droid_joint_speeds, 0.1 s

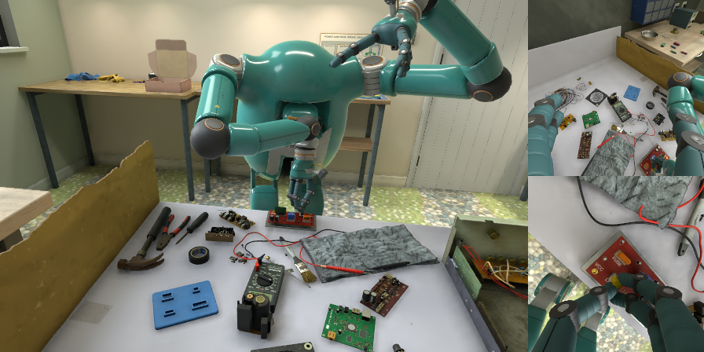R joints 93 31 -87 133 -122 97 -3, 290 -24 45, 19 -5 -98, 56 -81 15, 0, tips 0 -6 144, 12 10 147, -12 -1 142. L joints 97 63 -20 127 -94 80 -59, 458 44 468, 50 -66 -56, -81 -58 -3, 126, tips 0 75 145, 12 -74 147, -12 -74 147. Torso joints 400. Base. Camera 1112 -247 525, -90 12 -41, 12 99 2

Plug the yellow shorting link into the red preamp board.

[-0.02, 0.00, -0.04, -0.03, -0.05, -0.03, -0.02, 1.00, 0.000, 0.000, 0.000, 0.000, 0.000, 0.000, 0.000, 0.000, 0.000, 0.00, 0.00, 0.00, 0.00, 0.00, 0.00, 0.00, 0.00, 0.000, 0.000, 0.000, 0.000, 0.000, 0.000, 0.000, 0.000, 0.000, 0.000, 0.000, 0.000, 0.00]
